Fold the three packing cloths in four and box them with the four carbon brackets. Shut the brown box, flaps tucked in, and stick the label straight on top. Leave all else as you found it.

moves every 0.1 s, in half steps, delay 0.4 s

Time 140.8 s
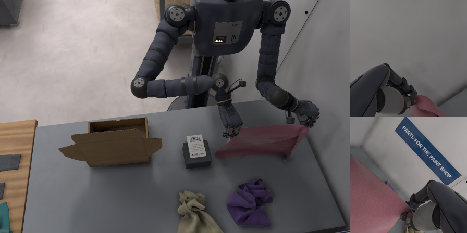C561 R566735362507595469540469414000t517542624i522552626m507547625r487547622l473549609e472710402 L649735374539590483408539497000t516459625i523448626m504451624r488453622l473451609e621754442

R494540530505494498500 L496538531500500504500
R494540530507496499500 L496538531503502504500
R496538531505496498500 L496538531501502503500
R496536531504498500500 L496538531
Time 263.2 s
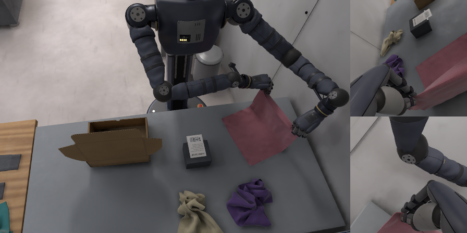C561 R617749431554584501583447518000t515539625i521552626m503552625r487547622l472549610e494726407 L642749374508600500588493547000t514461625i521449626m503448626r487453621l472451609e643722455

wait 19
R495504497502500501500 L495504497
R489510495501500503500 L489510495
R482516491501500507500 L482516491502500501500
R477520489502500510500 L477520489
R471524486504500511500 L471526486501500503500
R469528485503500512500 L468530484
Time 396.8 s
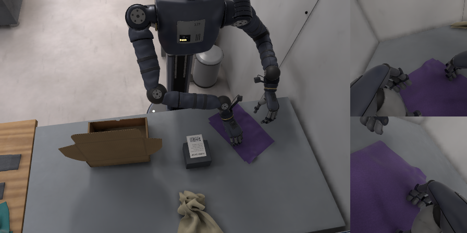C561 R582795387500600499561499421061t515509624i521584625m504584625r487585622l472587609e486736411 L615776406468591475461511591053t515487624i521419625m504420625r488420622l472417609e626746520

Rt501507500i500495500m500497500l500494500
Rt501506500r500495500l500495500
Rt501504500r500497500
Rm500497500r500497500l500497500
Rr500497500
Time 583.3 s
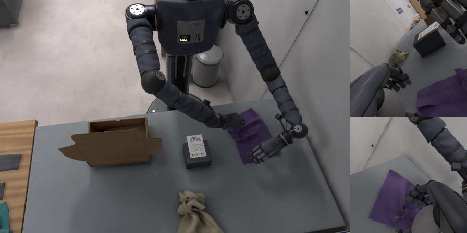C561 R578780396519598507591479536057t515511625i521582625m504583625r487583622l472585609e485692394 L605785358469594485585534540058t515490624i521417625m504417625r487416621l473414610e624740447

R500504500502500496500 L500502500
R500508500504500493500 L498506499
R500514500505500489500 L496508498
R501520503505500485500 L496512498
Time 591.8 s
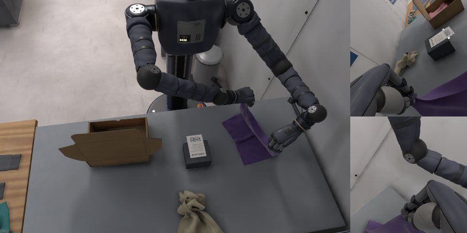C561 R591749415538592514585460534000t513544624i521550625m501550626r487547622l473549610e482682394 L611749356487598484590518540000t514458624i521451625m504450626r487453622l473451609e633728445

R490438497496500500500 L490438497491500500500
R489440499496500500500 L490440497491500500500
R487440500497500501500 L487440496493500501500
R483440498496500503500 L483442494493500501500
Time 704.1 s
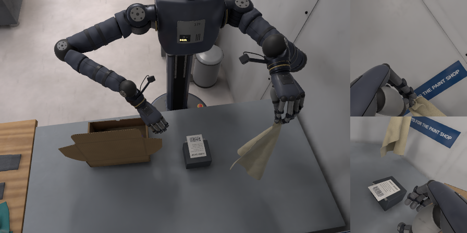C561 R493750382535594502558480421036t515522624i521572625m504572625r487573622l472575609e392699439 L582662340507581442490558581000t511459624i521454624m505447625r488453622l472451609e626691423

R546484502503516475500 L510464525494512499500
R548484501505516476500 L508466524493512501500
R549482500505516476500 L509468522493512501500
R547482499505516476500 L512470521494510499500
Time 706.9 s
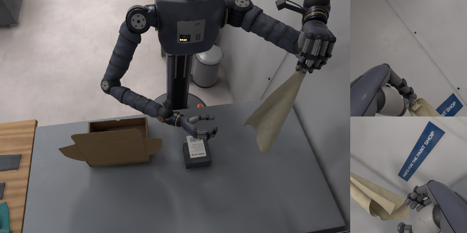C561 R546730370597481516514491401036t515522624i521572625m504572625r487573622l472575609e431747431 L590631363480567429518574565000t510460624i521454624m505447625r488453622l472451609e639686435

R529492490510496474500 L503488512497504501500
R527494491509498478500 L502490510498504499500
R521496493506498483500 L501492507498504499500
R513496495505498489500 L499494506
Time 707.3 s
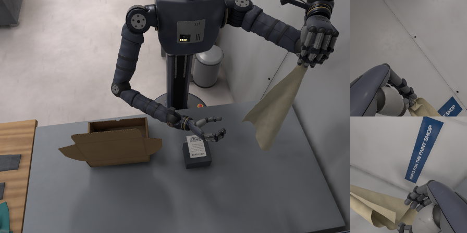C561 R553727367591461516515496401036t515522624i521572625m504572625r487573622l472575609e443752430 L591629366476565428520576562000t510460624i521454624m505447625r488453622l472451609e640686436

R505498498503500495500
L499498502
hold
hold
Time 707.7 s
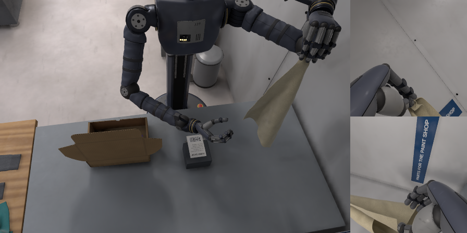C561 R559725365582445515517499402036t515522624i521572625m504572625r487573622l472575609e453754429 L591626368474564428522576561000t510460624i521455624m505447625r488453622l472451609e640685437

L500500500
hold
R500500500
hold
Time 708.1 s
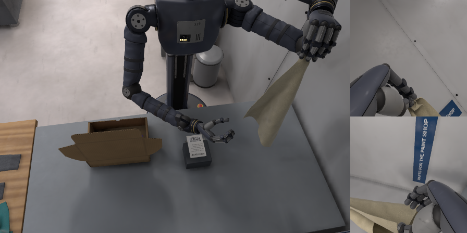C561 R559725365581443514517500402036t515522624i521572625m504572625r487573622l472575609e454754429 L591626368474564428522577560000t510460624i521455624m505447625r488453622l472451609e640685437

hold
hold
hold
hold
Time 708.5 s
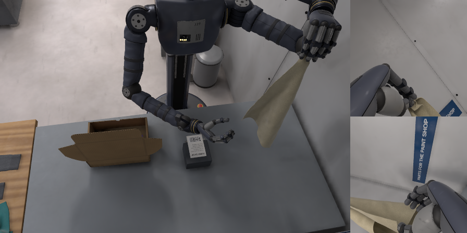C561 R559725365581443514517500402036t515522624i521572625m504572625r487573622l472575609e454754429 L591626368474564428522577560000t510460624i521455624m505447625r488453622l472451609e641685437

hold
hold
hold
hold
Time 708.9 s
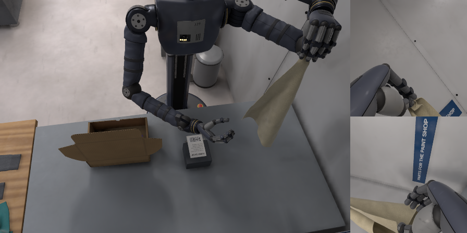C561 R559725365581443514517500402036t515522624i521572625m504572625r487573622l472575609e454754429 L591626368474564428522577560000t510460624i521455624m505447625r488453622l472451609e640685437

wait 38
R504498502500498500500
R510496503
R515492505500496500500
R519490507500496500500
R523486507500494500500
R528484507500494500500
R530484508500492500500
R529486510500492500500
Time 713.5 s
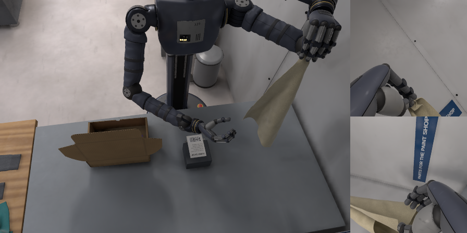C561 R561724365581443515518500402036t515522624i521572625m504572625r487573622l472575609e455754428 L591626368474564428522577560000t510459624i521455624m505447625r488453622l472451609e640685437

R527484509
R527484509502498501500
R525484508
R522484506
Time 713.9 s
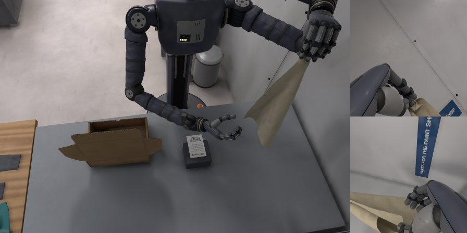C561 R566721367580443519523500403036t515522624i521572625m504572625r487573622l472575609e458752425 L591626368474564428522577560000t510459624i521455624m505447625r488453622l472451609e640685437

R515488505
R510490503
hold
hold
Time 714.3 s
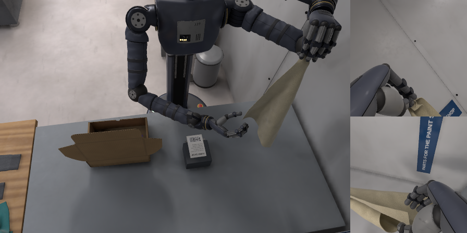C561 R573718369579443521526500403036t515522624i521572625m504572625r487573622l472575609e462752424 L591626368474564428522577560000t510459624i521455624m505447625r488453622l472451609e640685437

hold
hold
hold
hold
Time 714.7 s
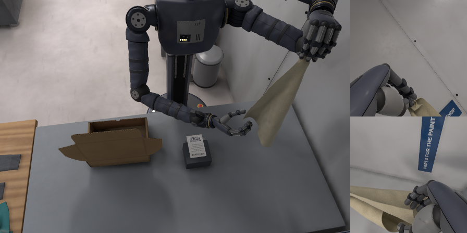C561 R575716370579443521526500403036t515522624i521572625m504572625r487573622l472575609e465752424 L591626368474564428522577560000t510459624i521455624m505447625r488453622l472451609e640685437

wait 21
Rt500505500i500496500m500496500r500494500l500494500
hold
Rt500505500m500496500r500494500l501494500
Rt500504500i500496500m500496500r500494500l501495500
Rt500504500m500496500r500494500l500495500
Rt500504500i500496500m500496500r500494500l500496500
Rt500504500i500496500m500495500r500494500l500496500
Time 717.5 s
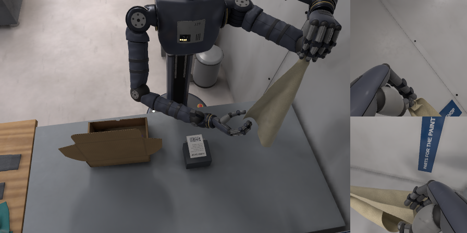C561 R575716370579443521526500403032t515524624i521570625m504570625r487570622l472572609e465752424 L591626368474564428522577560000t510459624i521455624m505447625r488453622l472451609e640685437

Rt500504500m500496500r500494500l500496500
Rt500504500i500496500m500495500r500494499l500496500
Rt500504500i500496500m500495500r500494499l500496500
Rt500504500i500496500m500495500r500495500l500495500
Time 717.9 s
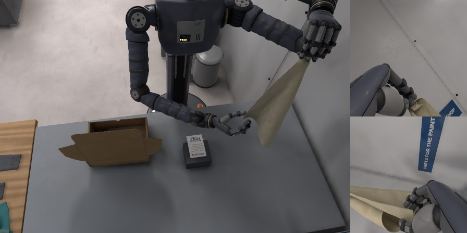C561 R575716370579443521526500403020t515530624i521565625m504565625r487561622l472564609e465752424 L591626368474564428522577560000t510459624i521455624m505447625r488453622l472451609e640685437

Rt500504500i500496500m500495500l500495500
Rt500504500i500496500m500495500l500495500
Rt500504500i500496500m500495500
Rt500505500i500496500m500495500r500497500l500496500
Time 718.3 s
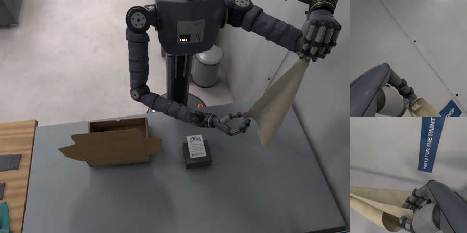C561 R575716370579443521526500403010t515534624i521560625m504559625r487554621l472559609e465752424 L591626368474564428522577560000t510459624i521455624m505447625r488453622l472451609e640685437

Rt500505500i500495500m500495500r500496500l500495500
Rt500506500i500495500m500495500
Rt500508499i500494499l501498500
Rt500503499i500493498
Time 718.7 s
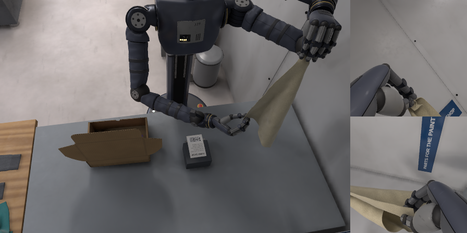C561 R575716370579443521526500403000t515539624i521556625m504553625r487551622l472554609e465752424 L591626368474564428522577560000t510459624i521455624m505447625r488453622l472451609e640685437

Rt500514495i499492497m501494497
Rt502527489i498486494m501491495
Rt504539481i498481491m501489493
Rt504538481i498480491m501489494
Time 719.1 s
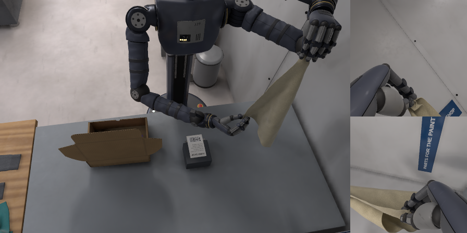C561 R575716370579443521526500403000t515539626i521554626m503550627r487547622l472549609e465752424 L591626368474564428522577560000t510459624i521455624m505447625r488453622l472451609e640685437

hold
hold
hold
hold
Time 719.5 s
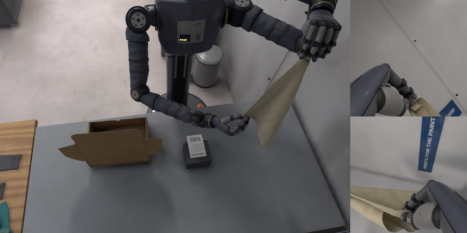C561 R575716370579443521526500403000t515540626i520552626m503548626r487547622l473549609e465752424 L591626368474564428522577560000t510459624i521455624m505447625r488453622l472451609e640685437

hold
hold
hold
hold
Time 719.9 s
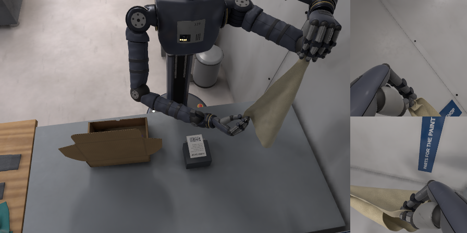C561 R575716370579443521526500403000t518541625i523553626m508549626r487547622l473549609e465752424 L591626368474564428522577560000t510459624i521455624m505447625r488453622l472451609e640685437

hold
hold
hold
hold
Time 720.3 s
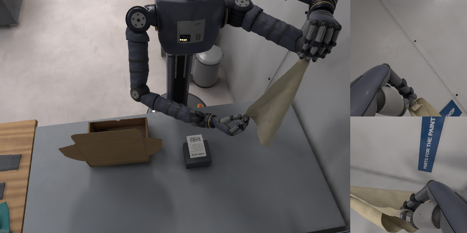C561 R575716370579443521526500403000t518542625i523553626m508548626r487547622l473549609e465752424 L591626368474564428522577560000t510459624i521455624m505447625r488453622l472451609e640685437

hold
hold
hold
hold
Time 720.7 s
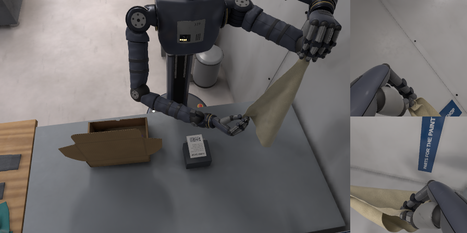C561 R575716370579443521526500403000t518542625i523553626m508548626r487547622l473549609e465752424 L591626368474564428522577560000t510459624i521455624m505447625r488453622l472451609e640685437

hold
hold
hold
hold
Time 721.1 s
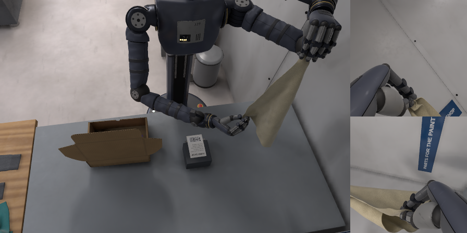C561 R575716370579443521526500403000t518542625i523553626m508548626r487547622l473549609e465752424 L591626368474564428522577560000t510459624i521455624m505447625r488453622l472451609e640685437

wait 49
R495494502499500502500 L506506496
R489488504502500505500 L515512492499500502500
R483482503502500510500 L525522485497502501500
R478476505504498515500 L533528483497502501500
R473468505505498518500 L540534477496502503500
R471464506505498518500 L544538475495502502500
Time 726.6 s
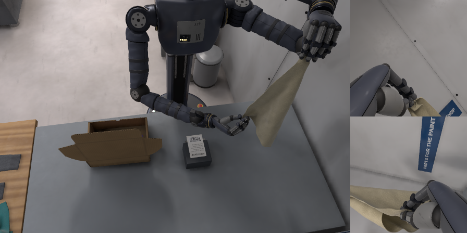C561 R575716370579443521526500403000t518542625i523553626m508548626r487547622l473549609e464752424 L592626368474564428522577560000t510459624i521455624m505447626r488453622l472451609e641685437

R468462507505498518500 L546542474495502502500e515538528
R468462507504500520500 L548542475
R471462508504500520500 L546542474496502503500
R474464507505498518500e468476480 L542544474495502502500
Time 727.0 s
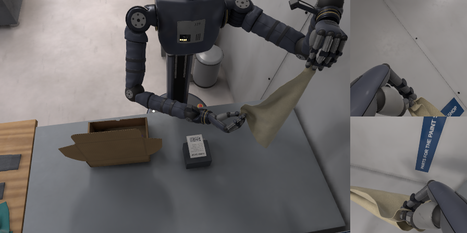C561 R571712371584450520526505404000t518542625i524553627m508547626r487547622l473549609e458751424 L597631365473563427522578559000t510459624i521455624m505447626r488453622l472451609e643692440

R477462506505498518500e467468473 L537550474
R479462506506500519500e472464471 L534554476496500503500
R483464507505500518500e481468475 L528552480499498511500
R488468507503502517500e488472479 L521546484504496520500
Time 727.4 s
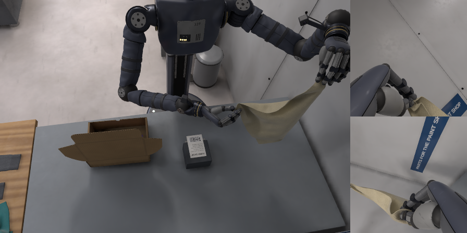C561 R565704372590461519525512404000t518542625i524553626m508547626r487547622l473549609e450749422 L607640359471560426521580556000t510459624i521455624m505447626r488453622l472451609e646699445

R492470507503502517500e494474479 L515544487507494526500
R492470507504504515500e498474477 L510546489507494530500
R492472507502504514500e498472477 L505548489506494529500
R493472505501504516500e501470476 L503548488506494529500
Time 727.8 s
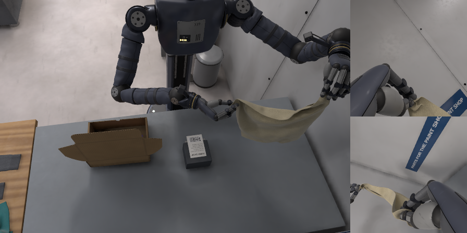C561 R560697373595473518524519405000t518542625i524553626m507546625r487547622l473549609e444742417 L615650354469557424520582554000t510459624i521455624m505447625r488453622l472451609e646708449

R496470505503504517500 L503550490508492529500
R496470507504504515500 L503554490508492529500
R498470508502504514500 L503556490507494530500
R501470507501504516500 L503556488507494530500
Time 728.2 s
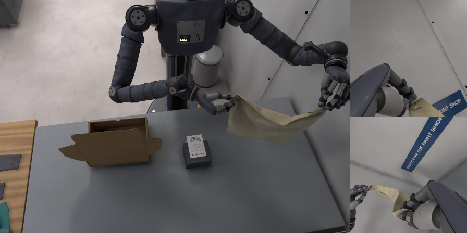C561 R558690375598485515518524405000t518542625i524553626m507546625r487547622l473549609e443736412 L618661351460553425499581558000t510459624i521455624m505447626r488453622l472451609e645716453

R501472507503502517500 L501554489508492529500
R501474507504502515500 L502552492507492528500
R501474507504504515500 L499550493506494529500
R502474505503504517500 L498548495507494530500
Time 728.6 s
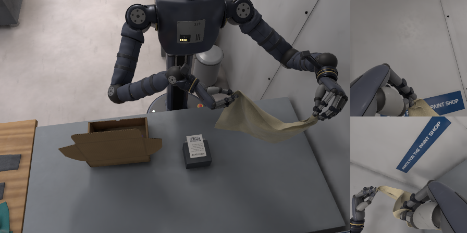C561 R557685376599496512512528405000t518542625i524553626m507546625r487547622l473549609e445729407 L618672349453548426479576562000t510459624i521455624m505447626r488453622l472451609e642724456

R504474506501504516500 L497548496507492530500
R504476506501504516500 L496550498508494529500
R504476506501504516500 L493556501507498528500
R506474505500506518500 L489562504506502525500
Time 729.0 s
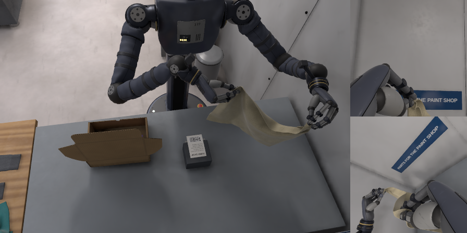C561 R558679377599507510507532405000t518542625i524553626m507546625r487547622l473549609e447721401 L618683347447541426460566564000t510459624i521455624m505447626r488453622l472451609e637734458

R510472507500506518500 L487568509504504524500
R512474508500506518500e526440484 L485566513504504524500
R512478508500506518500 L481566515506504525500
R513480506500506518500 L479564516506504525500
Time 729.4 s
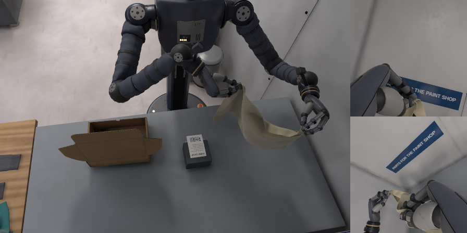C561 R558675378598518507501533406000t518542625i524553626m507546625r487547622l473549609e451711397 L617692346443534425446553565000t510459624i521455624m505447626r488453622l472451609e630742460

R512480503499506520500 L479564516505504527500
R513480504499504520500 L480562517505504527500
R514482507498504517500e525446494 L483556516506504523500
R513484506499504515500e516446499 L484548514506504521500
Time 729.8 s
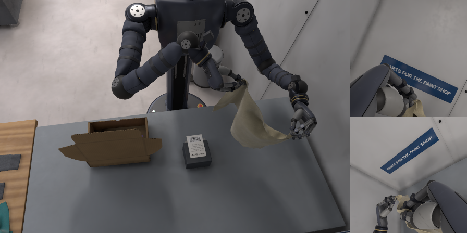C561 R561670380595532503492533406000t518542625i524553626m507545625r487547622l473549609e457699393 L614708349435524428439539569000t510459624i521455624m505447626r488453622l472451609e625750467

R507488504499504511500e506452501 L486536511504502515500
R504490502499504506500e504464502 L489526508502502510500
R502496501500502504500e497478501 L494514504
Re502492501 L497506501501500503500
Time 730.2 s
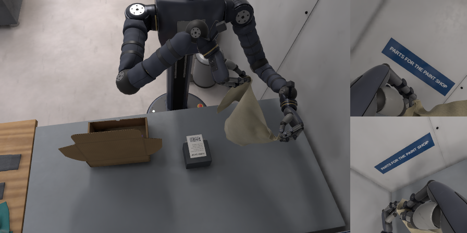C561 R563667380590544499484531406000t518542625i524553626m507545625r487547622l473549609e463688392 L609721352429514431435524572000t510459623i521455624m505447626r488453622l472451609e619756474

R500500500
hold
hold
hold
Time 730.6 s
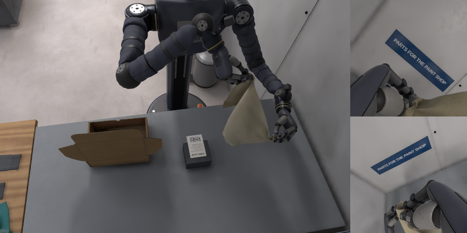C561 R565665381587550497480529407000t518542625i524553626m507545625r487547622l473549609e464680392 L607726354427509432434518573000t510459623i521455624m505447626r488453622l472451609e616758478

hold
L500498500
hold
hold
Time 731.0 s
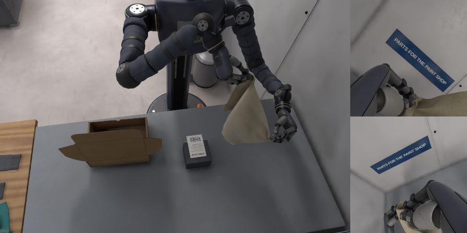C561 R565665381587550497480529407000t518542625i524553626m507545625r487547622l473549609e464680392 L607726354427509432434517573000t510459623i521455624m505447626r488453622l472451609e616759478

hold
hold
hold
hold
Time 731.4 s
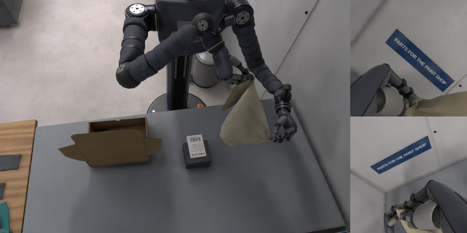C561 R565665381587550497480529407000t518542625i524553626m507545625r487547622l473549609e464680392 L607726354427509432434517573000t510459623i521455624m505447626r488453622l472451609e616759478

hold
hold
hold
hold
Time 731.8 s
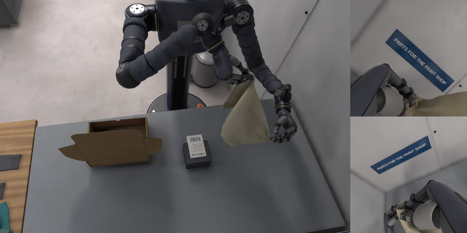C561 R565665381587550497480529407000t518542625i524553626m507545625r487547622l473549609e464680392 L607726354427509432434517573000t510459623i521455624m505447626r488453622l472451609e616759478

hold
hold
hold
hold
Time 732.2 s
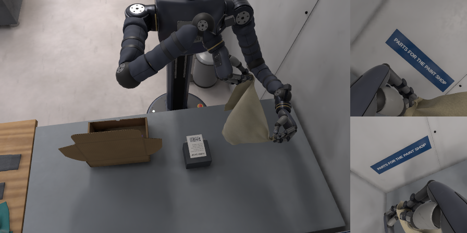C561 R565665381587550497480529407000t518542625i524553626m507545625r487547622l473549609e464680392 L607726354427509432434517573000t510459623i521455624m505447626r488453622l472451609e616759478

hold
hold
hold
hold
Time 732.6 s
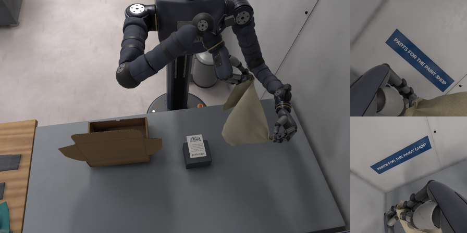C561 R565665381587550497480529407000t518542625i524553626m507545625r487547622l473549609e464680392 L607726354427509432434517573000t510459623i521455624m505447626r488453622l472451609e616759478

hold
hold
hold
hold
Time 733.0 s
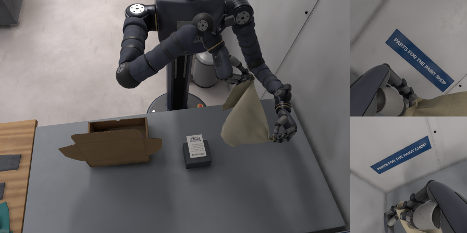C561 R565665381587550497480529407000t518542625i524553626m507545625r487547622l473549609e464680392 L607726354427509432434517573000t510459623i521455624m505447626r488453622l472451609e616759478

hold
hold
hold
hold
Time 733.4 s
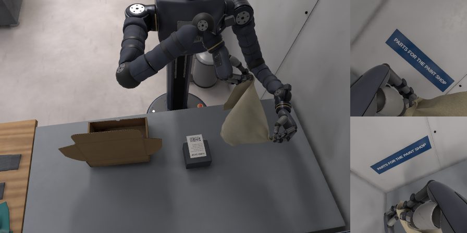C561 R565665381587550497480529407000t518542625i524553626m507545625r487547622l473549609e464680392 L607726354427509432434517573000t510459623i521455624m505447626r488453622l472451609e616759478

hold
hold
hold
hold
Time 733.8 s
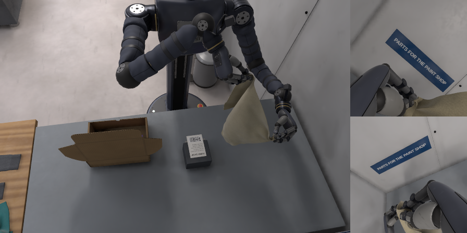C561 R565665381587550497480529407000t518542625i524553626m507545625r487547622l473549609e464680392 L607726354427509432434517573000t510459623i521455624m505447626r488453622l472451609e616759478

hold
hold
hold
hold
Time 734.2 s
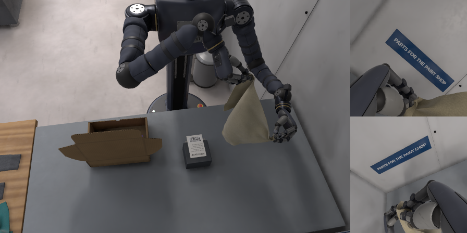C561 R565665381587550497480529407000t518542625i524553626m507545625r487547622l473549609e464680392 L607726354427509432434517573000t510459623i521455624m505447626r488453622l472451609e616759478

hold
hold
hold
hold
